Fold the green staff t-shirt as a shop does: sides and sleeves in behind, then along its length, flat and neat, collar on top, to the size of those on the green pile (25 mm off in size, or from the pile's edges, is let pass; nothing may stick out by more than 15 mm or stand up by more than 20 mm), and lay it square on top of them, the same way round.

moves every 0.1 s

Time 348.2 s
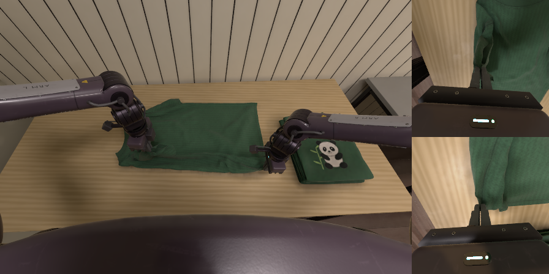C558 R563671316500600500501500600003e614558283 L445648326500600500509500600003e390549288 E500558

R503499494 L491498480500512500500
R502500495 L492501479500512500500
R501500495 L492504479500513500500
R502501494 L491505479500513500500e492497490
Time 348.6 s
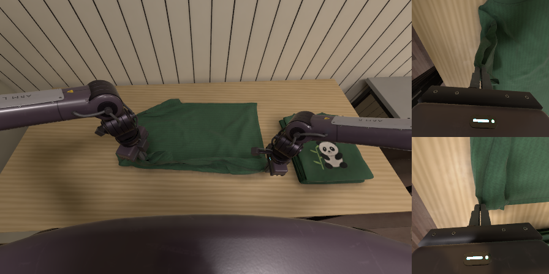C558 R564671314500600500501500600003e615558282 L441648318500600500527500596003e384549282 E500558

R502501494 L491506478500513500500e492499488
R502501494 L492507478500513500500e491502488
R502502493 L493508478500513500500
R502502494 L493508479500513500500
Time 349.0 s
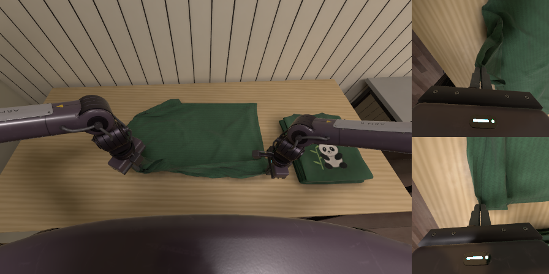C558 R565672312500600500502500600003e616558280 L438652309500600500546500589003e380550276 E500558

R502502494 L493510479500512500500
R502502494 L494510480500511500500
R502502494 L494509480500511500500
R501502494 L495509481500511500500
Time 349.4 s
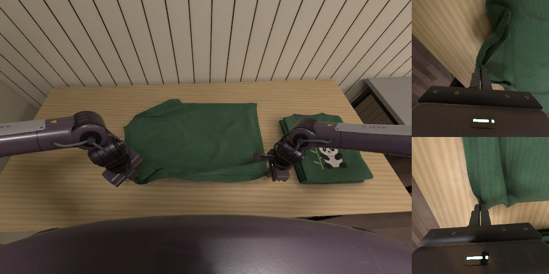C558 R566674310500600500501500600003e617558279 L435656300500600500561500579003e377552270 E500558

R501502494 L496510482500510500500
R502503494 L496512482500510500500
R502503495 L496513483500510500500
R501503495 L497514482500510500500
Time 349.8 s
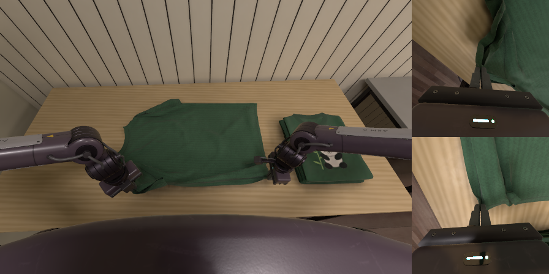C558 R566675308500600500501500600003e617559278 L433662293500600500572500569003e375554266 E500558

R501504494 L497516481500510500500
R501504494 L497516482500510500500e497509492
R501504494 L497515484501509500500e497510490
R502504495 L497514485501508500500e497509490
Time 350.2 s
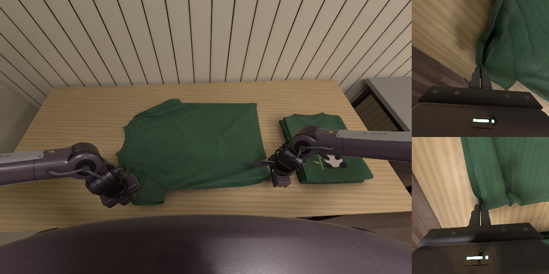C558 R567677306500600500501500600003e618560278 L432669285499600500582500557003e374557263 E500558

R502503496 L498513487500507500500
R501502496 L499511489500506500500
R501502497 L499508492500504500500
L499505495500502500500
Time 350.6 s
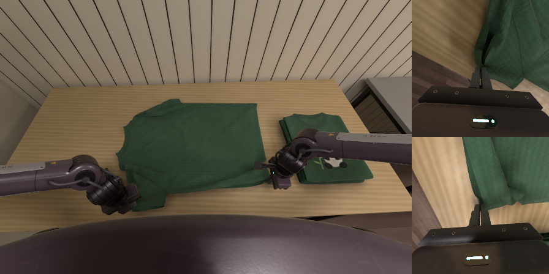C558 R567678304500600500501500600003e618560277 L431674281499600500587500550003e374559261 E500558

hold
L500500498500501500500
hold
hold
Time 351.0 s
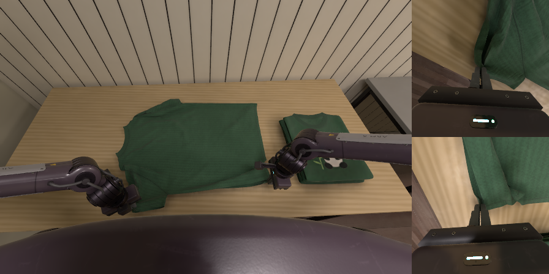C558 R567678304500600500501500600003e618560277 L431674280500600500587500549003e374559261 E500558

R500500499
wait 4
R500499498 L501500498
hold
R501500497 L500500497
R501500496 L500500495
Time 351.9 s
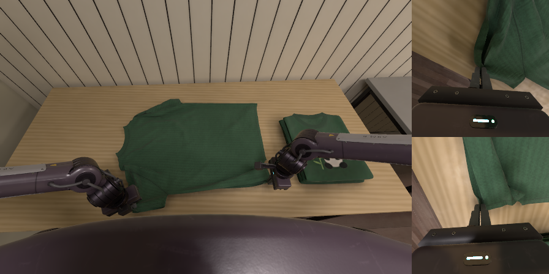C558 R567678304500600500501500600003e618560277 L431674280500600500587500549003e374559260 E500558

R501500494 L500501494
R500500494 L499501493
R500500494 L499501492
R501500493 L500502492
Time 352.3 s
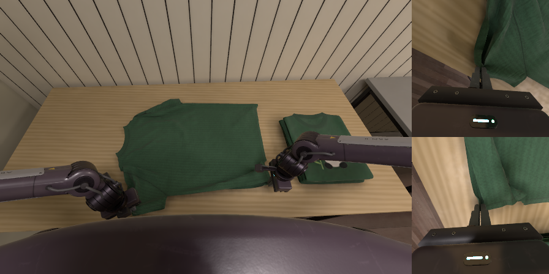C558 R567678302500600500501500600003e619561276 L431675277499600500587500549003e373559259 E500558

R501501492 L500502491e499503495
R501501492 L500501491e498503493
R501500493 L500501490
R500500493 L500502491
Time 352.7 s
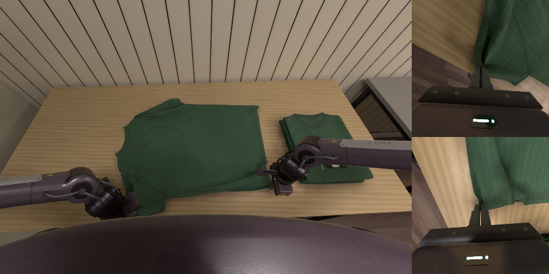C558 R568679299500600500501500600003e620561275 L431676274500600500587500549003e372560256 E500558

R500501492500499499500 L500502490
R501501492 L500502490
R501500492 L500502491
R501500492 L499502491
